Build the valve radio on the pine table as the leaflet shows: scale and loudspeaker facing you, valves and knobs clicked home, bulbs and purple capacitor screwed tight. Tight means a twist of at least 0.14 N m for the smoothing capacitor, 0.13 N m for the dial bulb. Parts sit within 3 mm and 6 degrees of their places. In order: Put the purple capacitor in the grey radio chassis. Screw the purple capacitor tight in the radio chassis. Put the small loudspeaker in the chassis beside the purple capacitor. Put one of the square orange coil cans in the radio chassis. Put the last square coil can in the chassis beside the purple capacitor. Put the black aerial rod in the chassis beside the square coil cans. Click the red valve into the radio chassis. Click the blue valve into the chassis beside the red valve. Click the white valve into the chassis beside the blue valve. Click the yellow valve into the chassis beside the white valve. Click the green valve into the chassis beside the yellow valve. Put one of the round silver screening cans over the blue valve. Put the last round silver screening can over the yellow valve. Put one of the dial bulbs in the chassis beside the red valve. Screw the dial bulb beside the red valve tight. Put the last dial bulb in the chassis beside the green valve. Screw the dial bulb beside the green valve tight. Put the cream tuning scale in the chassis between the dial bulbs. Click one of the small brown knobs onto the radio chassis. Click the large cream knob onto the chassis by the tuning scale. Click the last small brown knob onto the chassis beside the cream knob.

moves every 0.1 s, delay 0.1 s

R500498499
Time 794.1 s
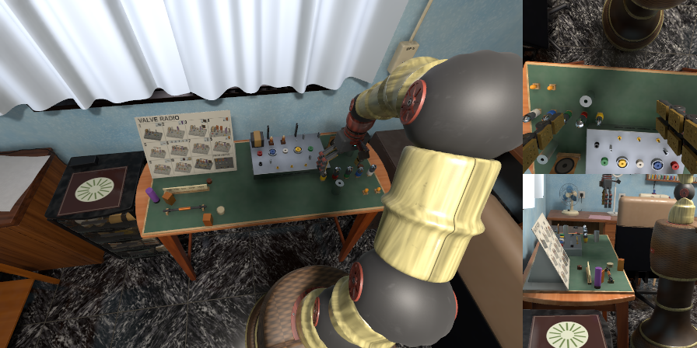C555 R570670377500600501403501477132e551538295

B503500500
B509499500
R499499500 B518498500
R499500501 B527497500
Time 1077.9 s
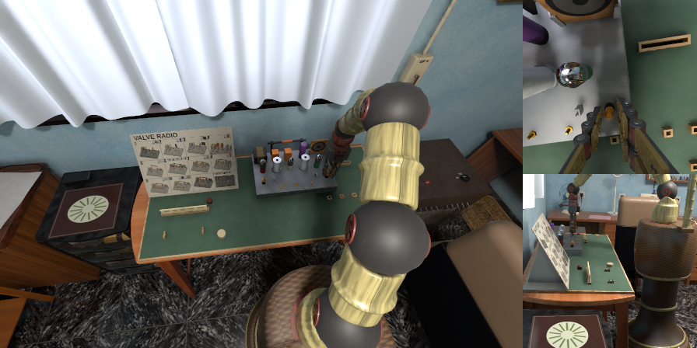C555 R576714404500600500600500502022e560570332

R499490499
R498481499
R493474498501499499500
R486475494500496499500
R474480492500493500500
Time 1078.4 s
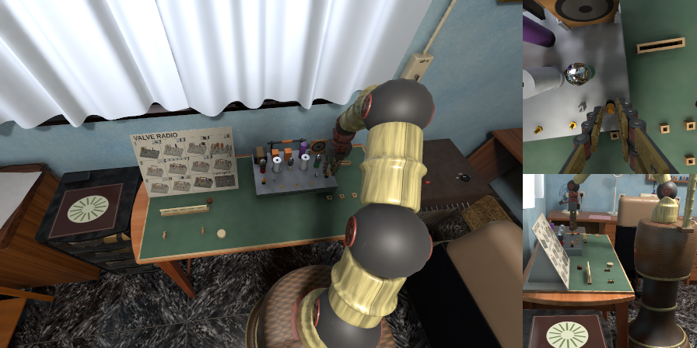C555 R575708404500600501600500502023e559566329

R463485491500490500505
R453492488499487500500
R447496486499484500500
R444499485500484501500
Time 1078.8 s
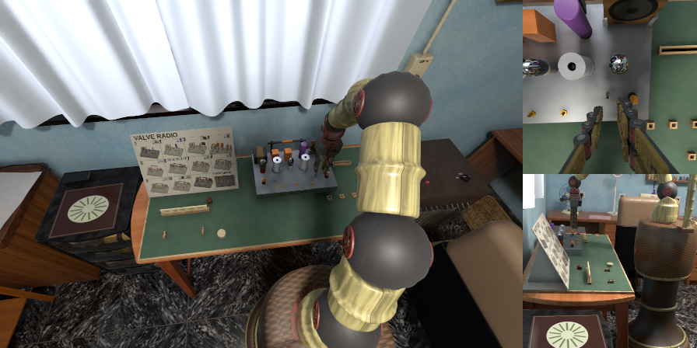C555 R561702400501600500599499516023e551560325

R444500485500484501500
R444501485500484501500
R444501485500483500500
R444501485500484501500
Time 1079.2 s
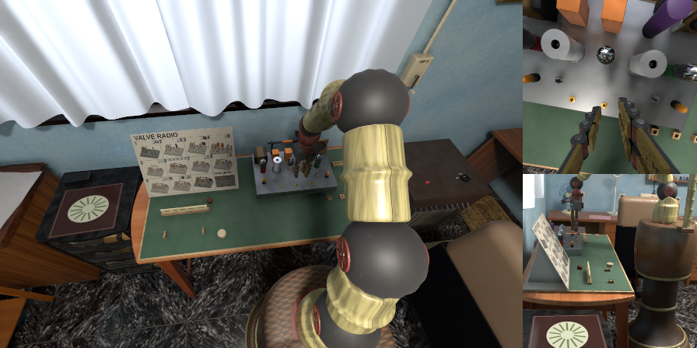C555 R539703395501600500592499538027e541558322

R444501485499484501500
R445501485499484501500
R445501486500484501500
R445501486500484501500
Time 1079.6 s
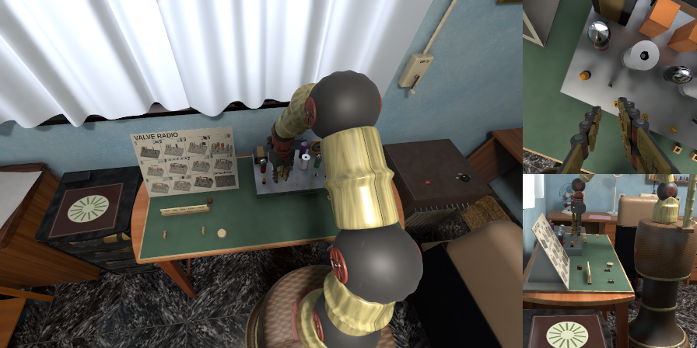C555 R516704389501600500581499559028e529557320

R445501486500484501500
R445501486500483501500
R445501486500484501500
R445501486500484501500
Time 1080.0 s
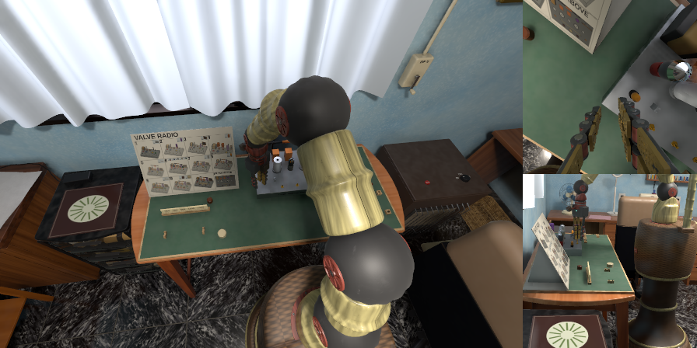C555 R493705383502600501565498576028e518558317

R445501486500484502500
R445501486500484502500
R445501486499484501500
R445501486499484501500
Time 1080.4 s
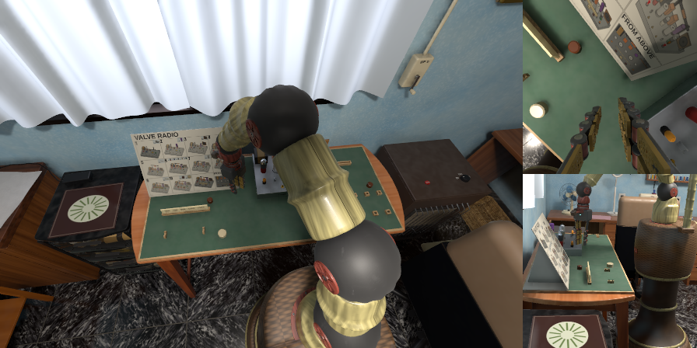C555 R470706377501600501546499589028e507560315

R445501487500484501500
R445501486500484501500
R445501486500483501500
R445501486500484501500
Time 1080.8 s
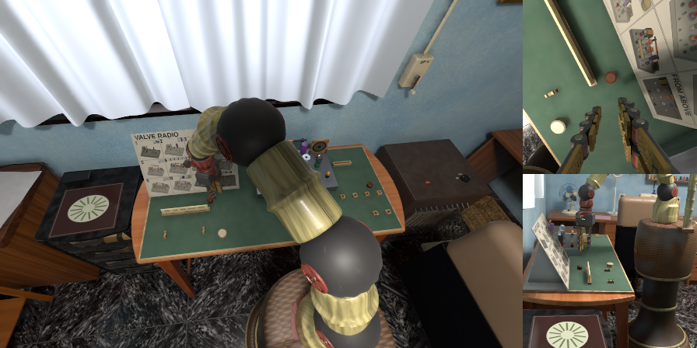C555 R447707372502600501525499597027e495565313

R446503486500484501500
R447505487500485502500
R451508487500486502500
R461512490500488501500
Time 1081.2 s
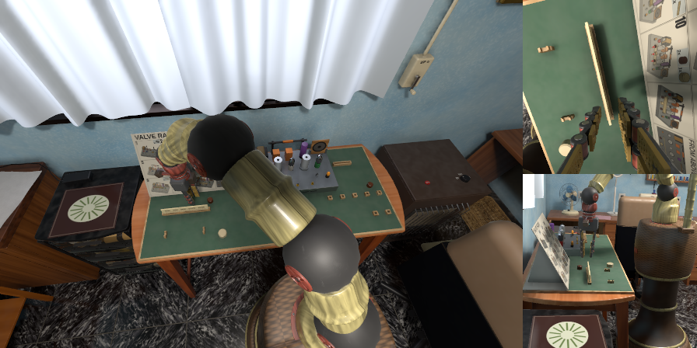C555 R425709366501600501502499600028e483571311

R472515493500491501500
R485515495500495501500
R495513498500498501500
R500506499
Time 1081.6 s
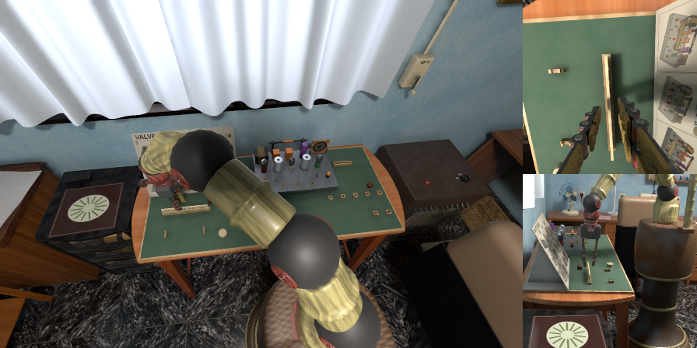C555 R412715363501600501489499599028e475579311

hold
R501498499
hold
hold
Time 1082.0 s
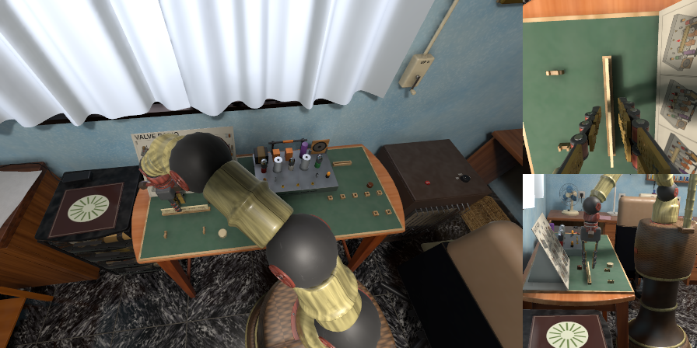C555 R411717363501600501488499599028e474580311

hold
R502498500
R503498500
hold
hold
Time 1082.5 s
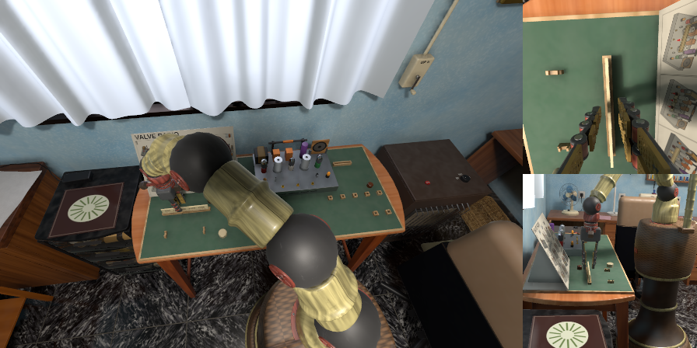C555 R412718363501600501488499599028e474580312

hold
R501505499
R501512498
R502516498
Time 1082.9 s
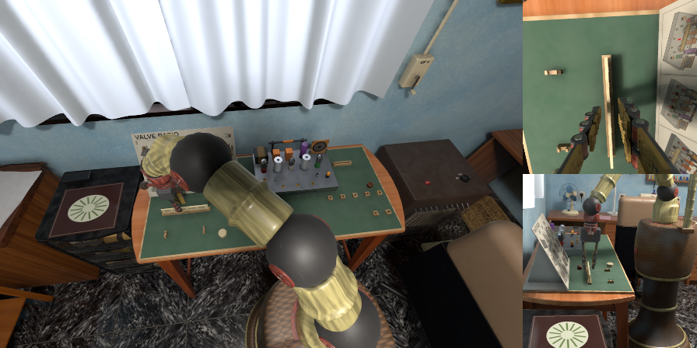C555 R412719363500600501488499599028e474581312

R502512499500499500500
R502506499
hold
hold
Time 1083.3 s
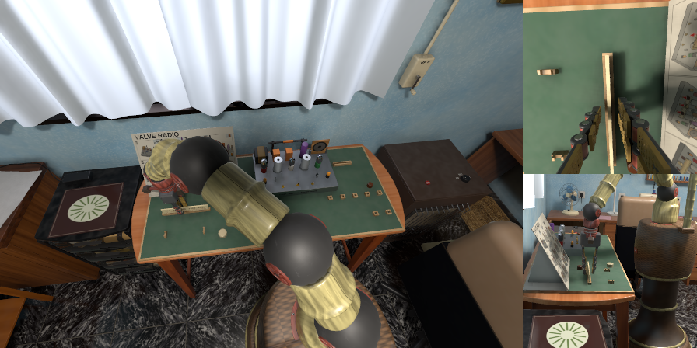C555 R412724363501600501487499599027e473584313

R501497500500500500473
hold
hold
R501499499
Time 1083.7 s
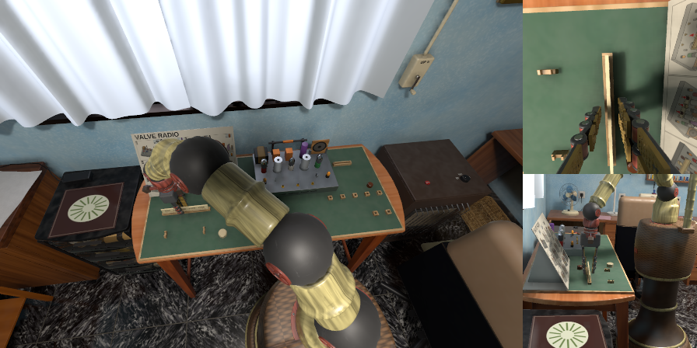C555 R412724363501600501487499599027e473584313

hold
hold
hold
hold
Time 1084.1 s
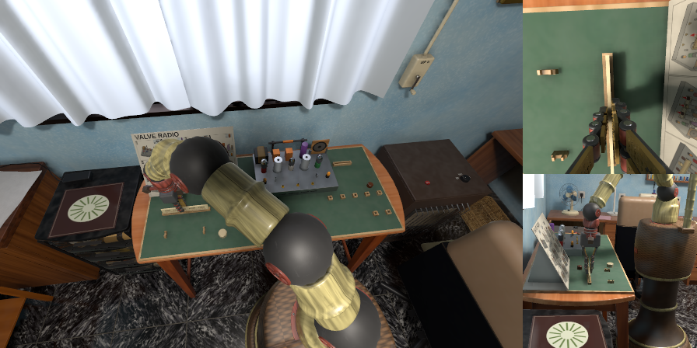C555 R412724363501600501487500599005e473585313

hold
hold
hold
hold
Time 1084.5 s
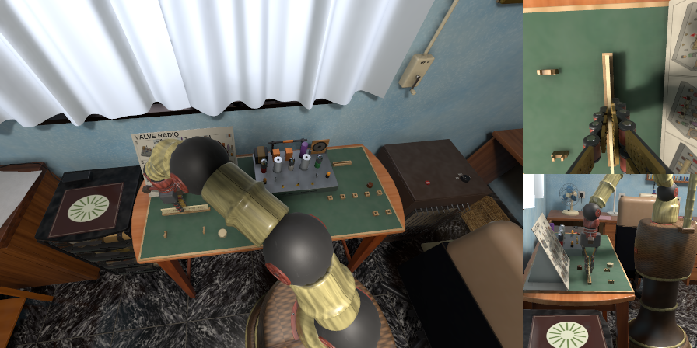C555 R412724363501600501487500599004e473585313

R501490499
R502482499
R506472501
R513469502
R523473506
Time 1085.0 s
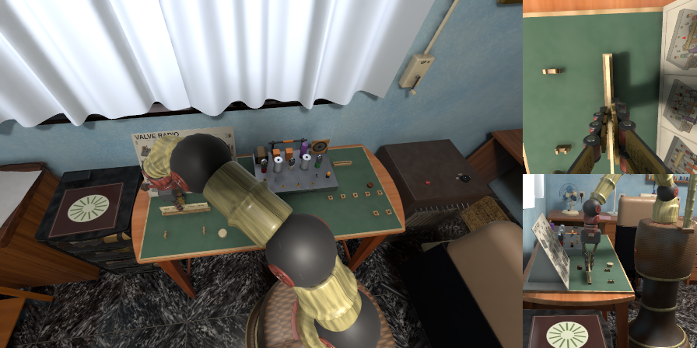C555 R413719363501600501487499599004e475580312

R534480510
R545487513
R552489515
R556491515
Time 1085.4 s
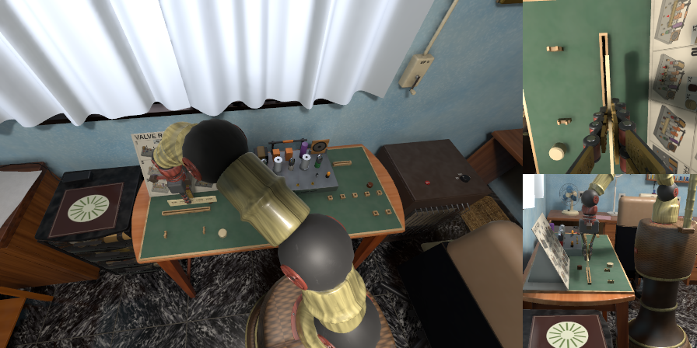C555 R425710367500600501487499599004e483572312

R556491515
R556490515
R556490515
R557491516
